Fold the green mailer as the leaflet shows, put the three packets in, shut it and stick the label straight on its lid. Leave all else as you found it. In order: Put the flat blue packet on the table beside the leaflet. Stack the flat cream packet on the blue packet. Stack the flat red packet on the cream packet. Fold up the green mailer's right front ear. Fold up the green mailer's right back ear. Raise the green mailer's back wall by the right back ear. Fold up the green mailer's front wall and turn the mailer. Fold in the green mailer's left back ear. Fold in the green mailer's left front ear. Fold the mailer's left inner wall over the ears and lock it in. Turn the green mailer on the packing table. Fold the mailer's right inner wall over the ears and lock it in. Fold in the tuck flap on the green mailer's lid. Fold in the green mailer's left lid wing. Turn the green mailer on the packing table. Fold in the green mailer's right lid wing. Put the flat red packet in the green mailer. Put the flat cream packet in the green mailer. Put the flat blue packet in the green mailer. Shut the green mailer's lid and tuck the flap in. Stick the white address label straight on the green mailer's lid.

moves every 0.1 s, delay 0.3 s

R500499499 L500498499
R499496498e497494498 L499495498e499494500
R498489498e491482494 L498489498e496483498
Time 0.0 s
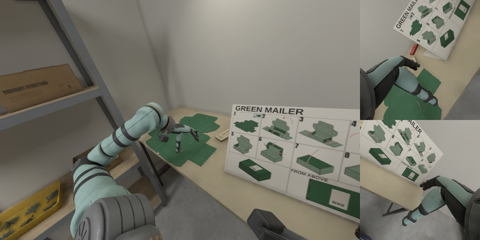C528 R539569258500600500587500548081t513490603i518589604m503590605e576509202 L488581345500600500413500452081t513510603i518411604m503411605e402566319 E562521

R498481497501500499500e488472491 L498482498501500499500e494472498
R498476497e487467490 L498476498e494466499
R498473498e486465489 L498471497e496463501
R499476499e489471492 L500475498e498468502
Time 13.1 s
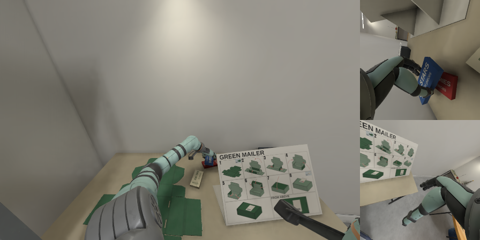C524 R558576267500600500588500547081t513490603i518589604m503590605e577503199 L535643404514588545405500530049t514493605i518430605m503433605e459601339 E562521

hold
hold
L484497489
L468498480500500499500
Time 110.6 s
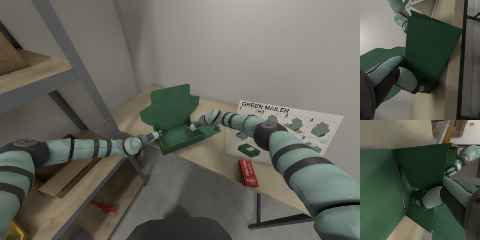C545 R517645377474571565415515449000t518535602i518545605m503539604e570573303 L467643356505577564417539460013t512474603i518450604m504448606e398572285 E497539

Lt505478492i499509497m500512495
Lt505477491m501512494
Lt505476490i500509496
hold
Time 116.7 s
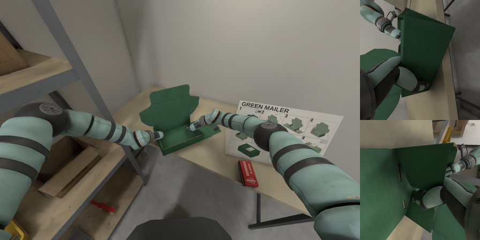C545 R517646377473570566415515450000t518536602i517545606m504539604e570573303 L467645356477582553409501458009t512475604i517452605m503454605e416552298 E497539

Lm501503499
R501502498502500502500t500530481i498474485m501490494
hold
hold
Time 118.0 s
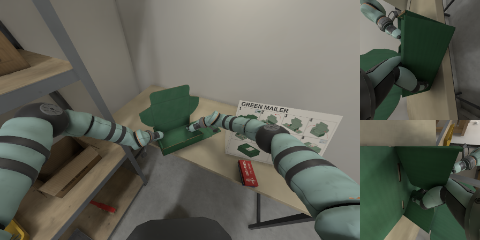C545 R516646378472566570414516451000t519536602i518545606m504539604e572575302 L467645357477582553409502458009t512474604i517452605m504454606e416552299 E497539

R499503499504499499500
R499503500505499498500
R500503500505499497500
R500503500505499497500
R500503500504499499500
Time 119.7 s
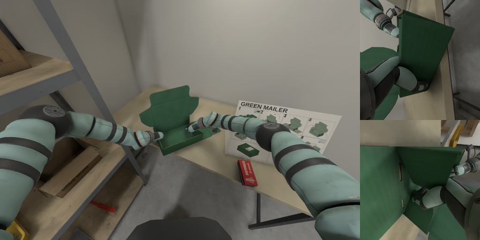C545 R516646379477564573416524452000t519536602i518545606m503538603e571574304 L467647358477583551410502457007t511474604i517454604m504454605e416554300 E497539

hold
L496509500t504480493i499509496m500507497
L496505500t506469485i499517491m501511494
L496504500t507465480i499520488m501514492
Lt507464480i499521488m501515492
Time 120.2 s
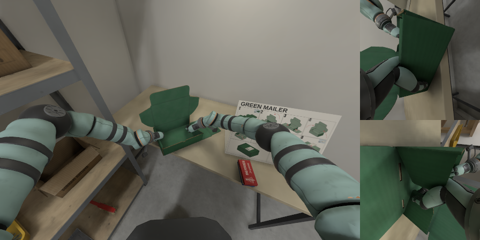C545 R515646379477564573416524452000t519536602i518545606m503538603e571574304 L466647358477584550410501457007t510473604i518454604m503454605e416554300 E497539

hold
L498505500503501500500i499519489
Rt497530481m501493495
hold
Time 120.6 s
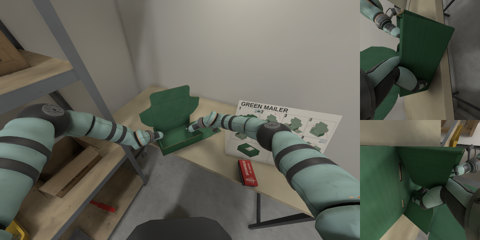C545 R516646378477564573416524452000t519536602i518545606m503538603e572573304 L466646357476583550410501457003t511471604i517456603m503455605e416553299 E497539

hold
L497508500t506468483i499516491m502512493
L497510500t505471485i499515493m502511494
L497513500t505472487i499513494m502510495
L497515500t505474488
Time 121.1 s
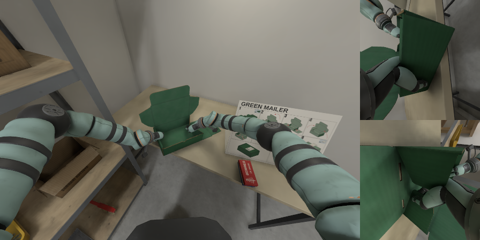C545 R516646378477564573416524452000t519536602i518545606m503538603e572573304 L466646357477583550410501456003t511472604i518456603m502456605e416553299 E497539

Lt505475489i500512494m500509495
Li499511494
Lt505476490i498511495
Li496509495m498508496
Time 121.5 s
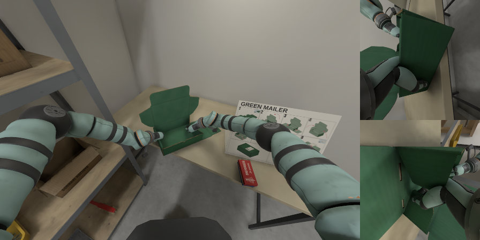C545 R516646379477564573416524452000t519536602i518545606m503538603e571574304 L466647358476583550410501456004t510472604i518456604m505456605e416554300 E497539

Lt505476490
hold
L496514500t505479492i498509496m501507496
Lt505483494i499506497m502506497
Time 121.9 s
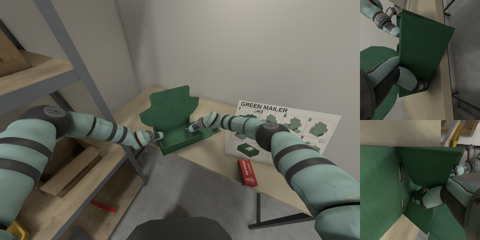C545 R516646379477564573416524452000t519536602i518545606m503538603e571574304 L466647358476583550410501456004t510472604i519456604m504456605e416554300 E497539

Lt504485495i499505498
Lt504487496i500504499m500505498
Lt504489497i500503499m500504498
Lt504490497i500502499
Rt496530481
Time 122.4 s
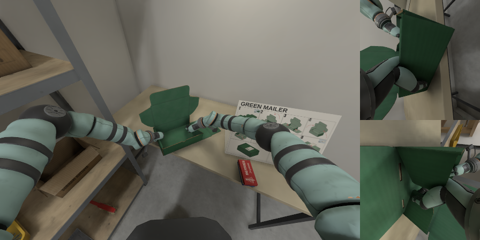C545 R515646379477564573416524452000t519536602i518545606m503538603e571574304 L466647358477584550410501456004t510472604i517456603m504455605e416554300 E497539

Lt504491498
Li500502500
Li500501500m500503499
Lt503491498
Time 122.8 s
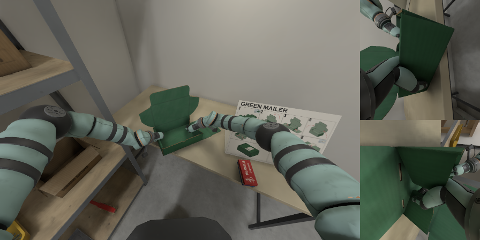C545 R515646379477564573416524452000t519536602i518545606m503538603e571574304 L466647358477584550410501456005t510473604i517455604m504455605e416554300 E497539

hold
hold
hold
L496507500
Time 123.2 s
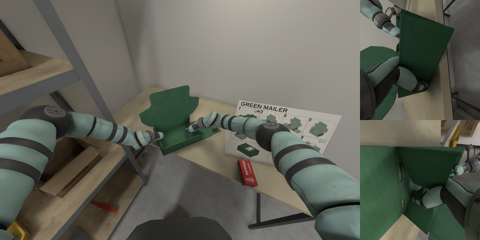C545 R515646379477564573416524452000t519536602i518545606m503538603e571574304 L466647358477584550410501456006t510473604i517455604m504455605e416554300 E497539

L496502500t503493499i500501500e495504498
L496498500t503494499i500499500m500503499e496500499
L497494500t502496499m500503499
L498494500t501497499
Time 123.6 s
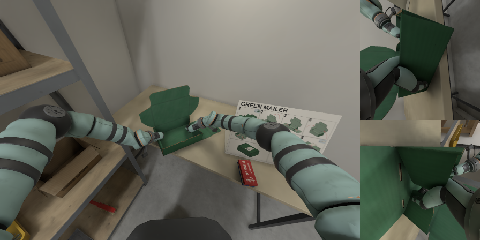C545 R515646379477564573416524452000t519536602i518545606m503538603e571573304 L466647357476583550410501456006t511473604i517455604m504455606e416554300 E497539

Lt499498499
hold
hold
R500501500t494527484i498476487m501494497 Lt499493498i500505498m500507496
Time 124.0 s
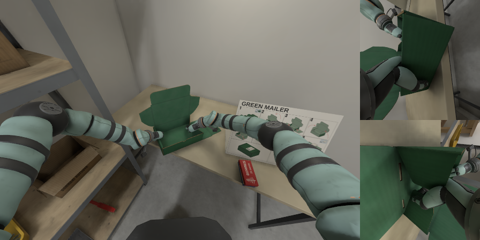C545 R516645378477564573416524452000t519536602i518545606m503538603e573572303 L466645356477582552410501457007t513472604i517452605m504453607e416551299 E497539

R500500499503500501500t494525486i498477488m501495497 L498499500501501500500t500484495i499511496m500510495
R499500494503503501500t493524487i498478488 L496499502501505500500t502476490i499516493m500513493
R499500488503508501500t493523488i498479489 L493499503500509500500
R500500482502511501500t493522488m499495497 L492499504500512500500t502476490m502513493
R501500479502512501500i498480490 L493498504501513500500
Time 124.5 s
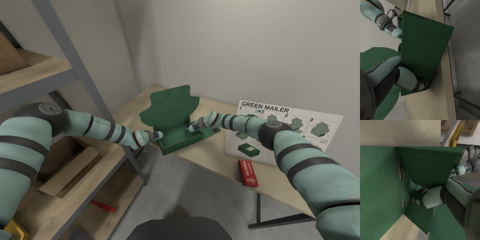C545 R516645377477564573415524453000t518536602i517546606m504539604e573572303 L466645356477582552409502458005t512471604i517454604m503454606e415552298 E497539

R501501477502513501500t493522488i498481490 L495498504501514500500t502476489
R501501475502513502500t494522489m500496498 L497499505501514500500
R502501474502514501500 L499499505501515500500
R503501473502514501500 L501498504500516500500
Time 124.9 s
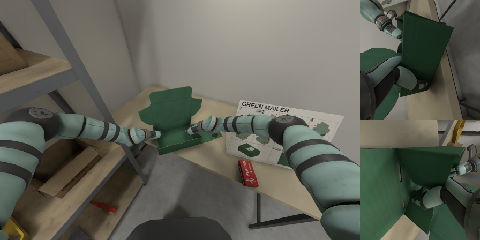C545 R516645371490564577409525467000t518535603i518545606m504539604e579565303 L464645358486582555404502473004t512471604i517455604m501455606e410554296 E497539

R503501472501515501500 L503499503500515500500
R504501472501515500500e497496501 L505499503501515500500t501476489m504513492
R503501472502514500500e498501500 L506498502501515499500
R502501473502514500500e498506500 L506498502501514499500
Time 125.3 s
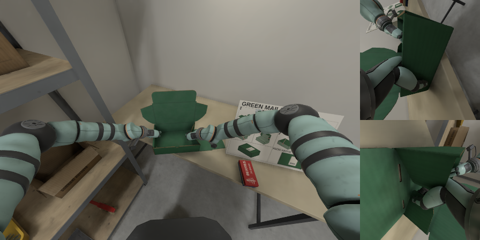C545 R518645361507563577404524488000t518535603i517545606m503539604e579557304 L464645360499582557400501496004t511471604i517455604m501455606e405563292 E497539

R500501474502514500500e497510500 L506499502500514500500
R498501476502513500500e497513500 L505499502500513500500
R498501478502511500500e495513500 L505498501501512500500
R497501481502509500500t496516493i499485494m500498499e494512500 L504498501501510500500t500481493i500510495m504511494
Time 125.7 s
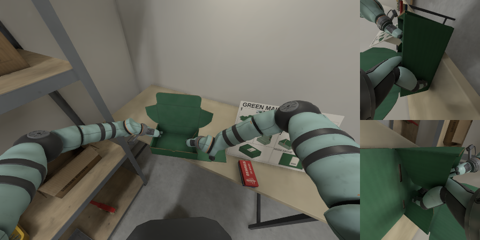C545 R520645350524563573404524511000t518535603i517545606m503539604e578555305 L467645361513582556402502519004t511471604i517455604m501455606e406571291 E497539

R498500488502506499500t498506498i500495498m500499499e496510499 L502497501500506500500t500494498i500504498m501504498
R500498495t500499500i500501500m500501500e499505499 L501496499t500501500i500499500m499500500
R500493497t500499500m500501500e501498500 L500491498t499501500m496499500
R499485497t499498500i500501500m500502500e502492501 L499484497t499502500i500498500m499498500
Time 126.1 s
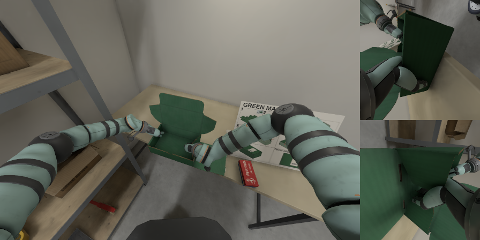C545 R519645341537564568407524528000t518535603i518545606m503539604e576558305 L470645362523582553407502537004t511471604i517455604m502455606e411573292 E497539

R498473495t499498500i500502500m500503500e503482501 L499473495t500502500i500498500m499498500
R498466492501500501500t498494500i500506499m500508500e505477500 L499465492t500505499i500494500m499493499
R501469487501503506500t496486500i500512498m500513500e512484497 L506462484497500501500t501511500i500488501m500486499
R505477482501506510500t495479500i500515499m500518500 L516467478493501503500t501515500i500482501m500483499
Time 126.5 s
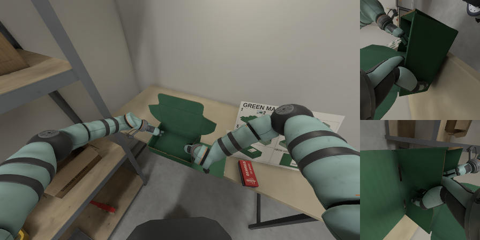C545 R519642339539563568408525530000t519533603i518548606m503540604e577557305 L469641362524582552408502538008t511474604i517453604m501453606e409571292 E497539

R507482482501507513500t496479501i500517500m500520501 L530482476490501505500t502521500i500480501m502481500
R509485485501508515500t498480501i500517501m500520501 L541499477488500506500i501482500m502483500
R511487486501508516500i500513501m500517501 L537520484488500506500t501509500m503488500
R512488485501508516500t499494500i500508500 L526536491488501506500t500502500
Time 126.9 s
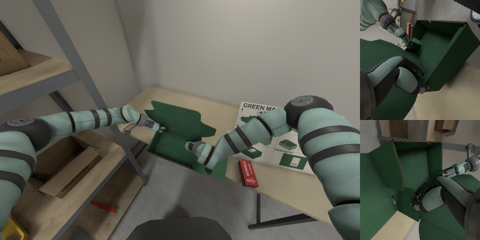C545 R519630334537565567408517534021t515521604i518558605m503552604e583550304 L472627356522585549408502539029t512483604i517442605m500442605e405557293 E497539

R512490485502508516500e524511486 L515545496492501504500i500498500
R513492485502509516500e523510486 L506546499496500502500
R513493484501509516500e523512484 L501533499
R513494484501508515500 L500517499
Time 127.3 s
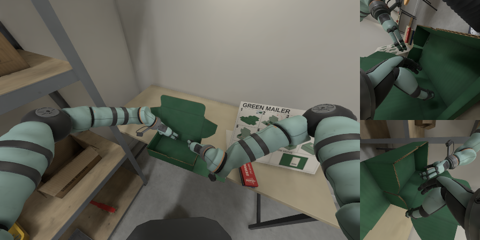C545 R523624328528572563411494546059t513503605i518575606m503574606e594554298 L486635349514594532408500539061t513498604i518425605m503425605e418557299 E497539

R514496484501508515500 L499509498
R514499485501508516500
R513503486501508516500
R512505486501508515500 Lt502499500
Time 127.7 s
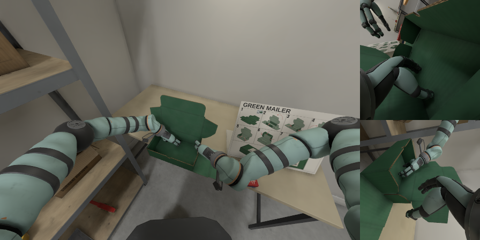C545 R529621321518576562422473556060t513503604i518576605m503575606e605559291 L489648349513595528408501539061t512497604i516424605m503424605e425568299 E497539

R511506486501508515500e511517482
R511508486502509516500e509517483 Lt502498501i503499501
R511510486501509516500e509519481 Lt503498501
R511510487501508515500 Li504499501
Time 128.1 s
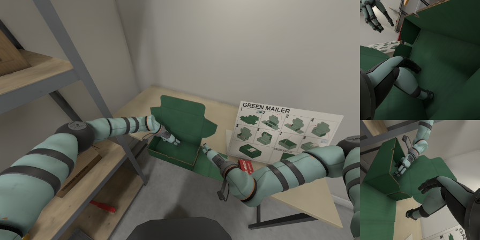C545 R534622315507579561439455565060t513503604i518576605m503575606e613566283 L488649349513595528408502539061t511498604i515425605m503424605e425569299 E497539

R511510487501508515500 Li504498501
R510511486501508515500 Lt503498500
R510513484501507514500 Li505498501
R510513483501506512500 Lt503497500
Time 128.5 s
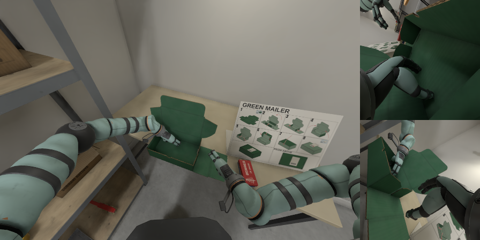C545 R539627308496578563461441571060t513503604i518576605m503575606e617574274 L488649349513595528408502539061t512498605i516425605m503424605e426569300 E497539

R507508489501504507500
R502502496 Li505498500
hold
hold
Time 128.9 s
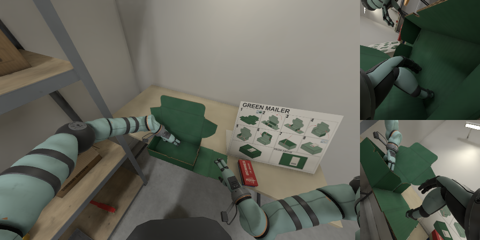C545 R543632301486575565483434573060t513503604i518576605m503575606e620582264 L488649350514595528408502539060t513497604i517425606m503424605e426569299 E497539

Li505498500
Lt502498500
R502510498e498502503
R504530494500498500500 L499508499
R504538494
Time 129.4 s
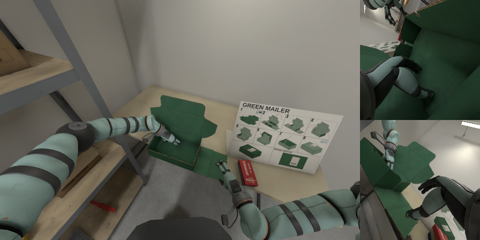C545 R544633300486574566485433573060t513503604i518576605m503575606e620583263 L488649350514595528408502539060t513497604i517425605m503424605e426569299 E497539

R502533498499498500500 Lt501498500
R500522505e492509505
R498511512
R498501516 Lt500498501
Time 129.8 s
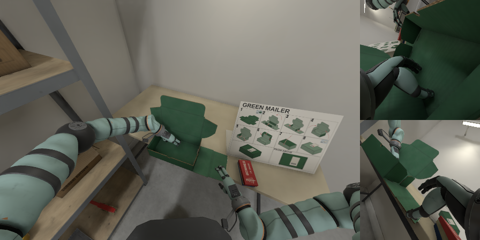C545 R545644298484574566483433572060t513503604i518576605m503575606e618588262 L488649350513595528408502538060t514497604i518424605m503424605e426569299 E497539

R498496516
R499490514
R499483510
R499475506e505484506 Lt500499500
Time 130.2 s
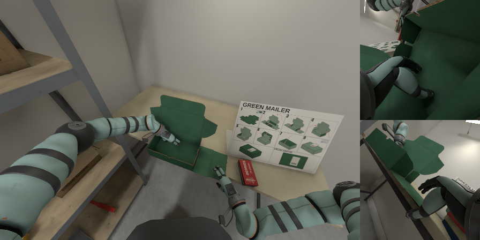C545 R545650303484574565483433572060t513503604i518576605m503575606e615589264 L488648350514595528408502538060t513497604i518424605m503424605e425569299 E497539

R499467504499499499500e508477507
R498464504498497499500t499503500e510472506
R495463504498494499500e510469506
R492463505498492499500t498504501e508467507
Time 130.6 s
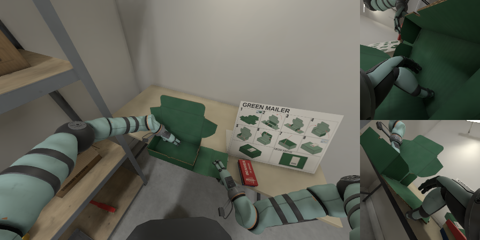C545 R544643307484575565483433573063t513501604i518576605m503575606e617585267 L488648350513595528408501538060t513497605i518424605m503424605e425569300 E497539

R489465507498490499500e505466509 Lt499499500
R484468510498489499500t499504501e501468511
R479472513498489499500t499503500e497474513
R475477515498489500500e493479516 Lt499500500
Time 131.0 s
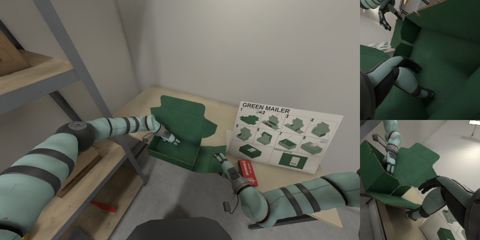C545 R542628309480577560476436573062t513502604i518576605m503575606e621572270 L488649350513595528408502538060t513497605i518424605m503424605e425569299 E497539

R472481516498490500500e488484520
R470485517498490499500
R469490517498491498500t501502500 Li504499500
R474495514499493499500
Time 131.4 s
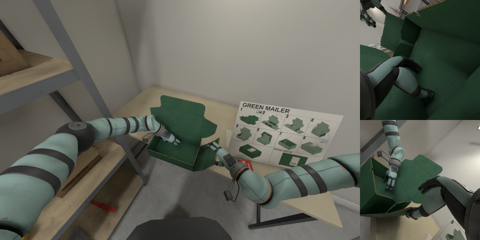C545 R533616314471579554463439570060t512503605i518576605m503575606e619560276 L488649350513595528408502538060t513497605i518424605m503424605e425569299 E497539

R484499508499495500500
R486502506499496500500t501501500
R481504509499494499500e484499515 Li504499501
R477508511499493499500t501500500e481500517 Lt499500499
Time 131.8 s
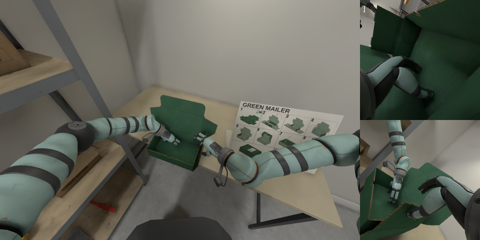C545 R520612321466581548453442566059t512504605i518576605m503575606e612556285 L488648349513595528408502538060t513497605i518424605m503424605e425569299 E497539

R476512510499492499500e481504515 L499508499
R478516508498491499500t501499500
R480519507498491499500 Lt501500500
R483521507499492498500
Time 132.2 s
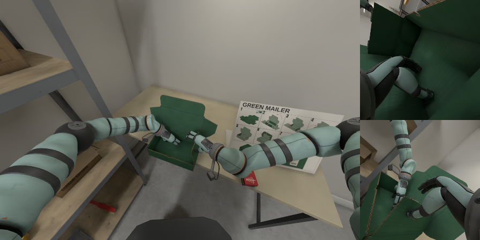C545 R512614324463582543447443563059t512504604i518576605m503575606e606556291 L488648350513595528408502538060t513497605i518424605m503424605e425569299 E497539

R486523506499493498500t502501500
R491519504499495499500e489511505
R496509501
hold
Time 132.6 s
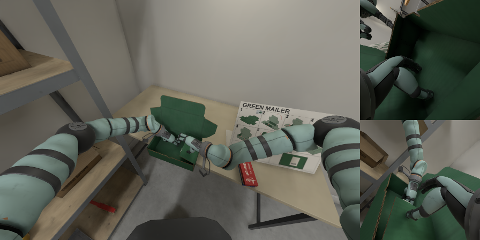C545 R503622327460584536437446556061t512502604i518576605m503575606e599560296 L488649350514595528408503539060t512497604i518425605m503424605e426569299 E497539

Lt500500501
Rt501499500
hold
Rt500498501 Lt501501500
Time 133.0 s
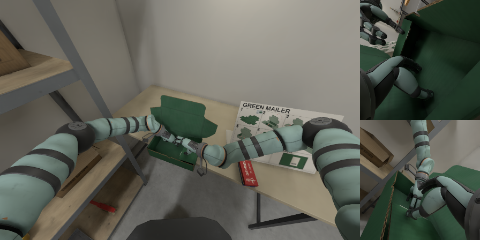C545 R501628328459585533434448554059t513504604i518576605m503575606e596562297 L489649349514595528408503539060t512497604i518424605m503424605e426569299 E497539

R500500501e505509495
Rt500497500e512524487 Li503499500
Re515533481 Lt500496500i501503500m500502500
Re513535479 Lt501492500i500505500m500503500
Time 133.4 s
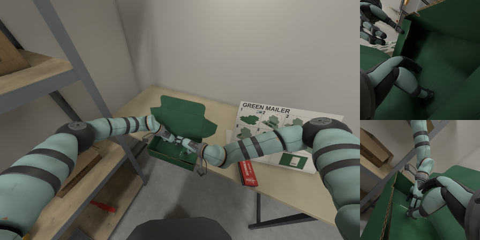C545 R501627328459585533434447554059t513505604i518576605m503575606e596562297 L489649349514595528408502538060t512497605i518425606m503424605e426569299 E497539

Re510534478 Lt501493500
Re507534477 Lt501495500i501503500m500501500
Rt500498500e504533477 Lt502497500m500499500
R500499500t500499500i500499500m500499500e502531477 Lt502499500i501501501
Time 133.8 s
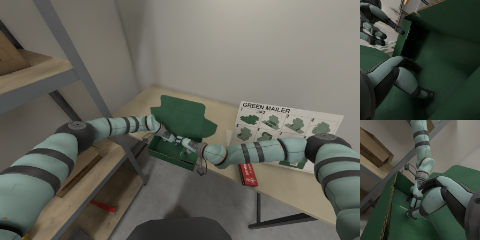C545 R501627328459585533434448554060t513503605i518576605m503575606e601574290 L489648349514595528408502539059t512497605i517425605m503426605e425569299 E497539

R513491497502499501500t500503500i500498500e512513479 Lt502500500
R531480494504497500500t500512500i500492500m501496499e529488480 Lt502501500m500499500
R541476492505496500500t500522498i500486500m501493499e536473478
R545477490505496500500t499499500i500499500m500499500 Li502500500
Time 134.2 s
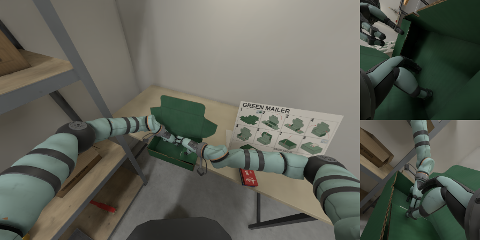C545 R501627328459585533434448554060t513503605i518576605m503575606e603588281 L489649349513595528408501539056t511494604i516425605m504426605e426569299 E497539

R547482489505496500500t499492500i500504500 Lt502502500
R548489488505496500500t499484500
R548496488505496500500t500492500
R549502487505496500500t500498500
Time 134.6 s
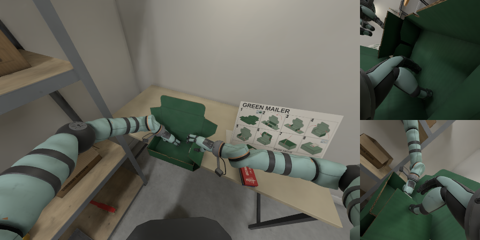C545 R517618325458583537431444547038t513518604i518566605m504570605e618579270 L489649349514595528408502539056t511494604i516425605m503425605e426569299 E497539

R549506487505496500500
R547510488504497500500
R532523493504497499500 Lm500499500
R511539499505496499500
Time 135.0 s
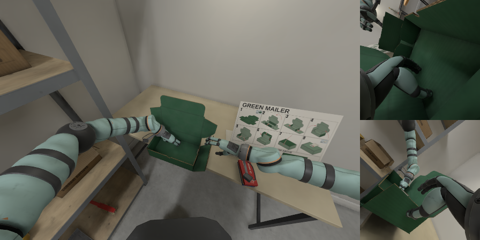C545 R539616319455580540429441538056t513504605i518573605m503573605e629571251 L489649349513595528408502539057t511494604i516425605m503425605e426569299 E497539

R492532506505498499500
R478511511504502499500
R473496513503503498500
R472490513503503497500
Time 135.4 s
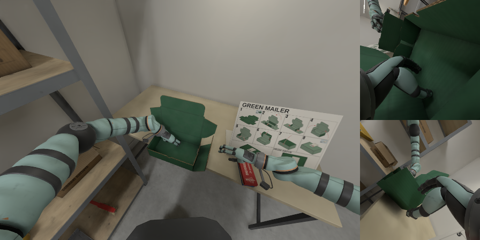C545 R552626316453577543427439530055t513505605i518573605m503573605e630577239 L488649350513595528408502539057t511494604i516425605m503425605e426569300 E497539

R472490512503503498500
R472492512503503498500
R472494513503503497500
R471496513503503497500i500501500
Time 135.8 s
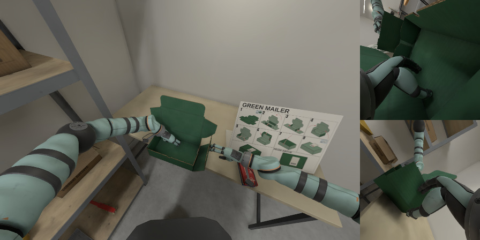C545 R542628322457575549426439528055t513505605i518573605m503573605e626584246 L488649350513595528408502539057t511494604i516425605m503425605e426569300 E497539

R471500512503503498500
R473504512503503497500i500499500m500499500
R480509511502502493500t500504500i500495500m500495500
R490514508500501488500
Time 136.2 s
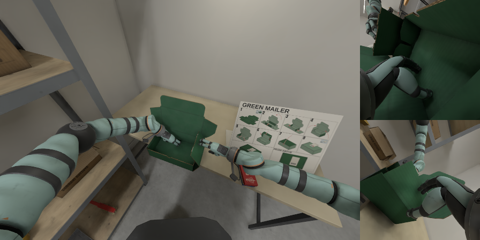C545 R529626328462574555425440529055t513505605i518573605m503573605e620588256 L488649350513595528408502539057t511494604i516425605m503425605e426569300 E497539

R498517507498502484500t500499500m500495500e494479531
R502517507497502483500i500495500m500495500
R503516506497501484500m500495500
R502515506498501484500i500495500m500495500
